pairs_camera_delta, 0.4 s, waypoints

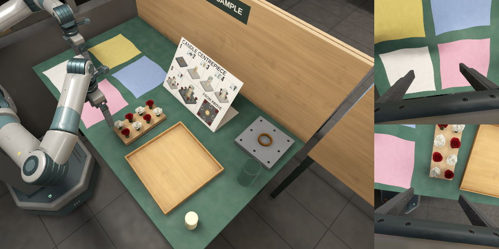R -362 -47 1042, -1 54 84, 67 63 -39, 128. L -539 -340 1281, -1 54 84, 67 63 -39, 128. Base. Camera 1078, 1 -54 -84

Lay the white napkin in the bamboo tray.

R: position x=-25 y=-16 z=+13 rotation rx=+0.0 ry=-0.1 rz=+0.0 grip=-4 | L: position x=-6 y=-11 z=+9 rotation rx=+0.0 ry=-0.1 rz=+0.0 grip=-3 | base forward=+0 left=+0 turn_left=+0.0
